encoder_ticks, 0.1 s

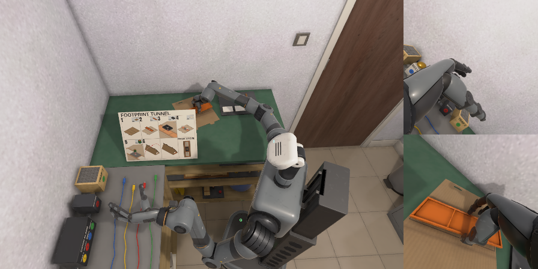R joints 35 67 -17 70 -134 71 -130, 657 -503 884, 9 10 -99, 67 -75 -1, 35, tips 16 11 123, 26 79 125, 6 45 63, -14 43 56. L joints 22 16 7 138 -6 -69 104, 560 304 1225, 90 -44 5, -43 -90 -5, 96, tips 17 13 122, 29 -106 123, 6 -107 125, -18 -107 121. Torso joints 570. Base. Camera 161 502 2026, 26 -56 -79, -92 -40 -2
2448,2812,1858,2841,527,2856,571,35,16,11,123,26,79,125,6,45,63,-14,43,56,2304,2227,2127,3623,1976,1258,3236,96,17,13,122,29,-106,123,6,-107,125,-18,-107,121,570,0,0,2048

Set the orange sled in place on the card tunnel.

2446,2813,1859,2842,527,2854,573,20,18,22,123,25,68,124,6,45,63,-13,43,56,2303,2227,2127,3622,1976,1259,3236,96,17,13,122,29,-106,124,6,-107,125,-18,-107,121,570,0,0,2048
